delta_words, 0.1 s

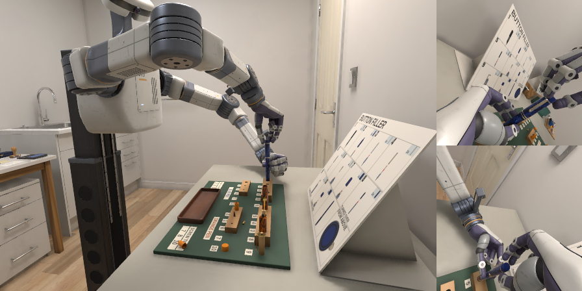R 163 142 842, 2 100 -2, 85 -1 52, 20, tips 15 29 124, 24 65 125, 7 65 125, -10 40 66, -21 39 59. L 168 234 845, -59 0 -81, -81 0 59, 9, tips 15 -35 125, 25 -58 125, 6 -59 125, -10 -43 56, -22 -41 51. Base. Camera 1121, -1 18 98, 100 3 0

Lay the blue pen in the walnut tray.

R right 0 ccw 1 open 1t500500500i500500500m500500500r500500500l501500500 L right 0 close 9t503477491i497512496m499509496r500501500l501501501 B500500500
